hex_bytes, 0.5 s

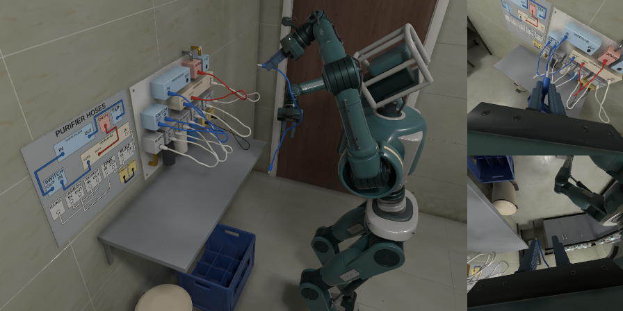R 248 780 1329, -14 67 -73, 98 -2 -20, 28. L 124 404 1158, -74 67 -2, -4 0 100, 13. Base. Camera 1763, 1 56 83, 100 -1 0

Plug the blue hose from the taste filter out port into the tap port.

800800800800800800BF3800800800800800800FFF800800800
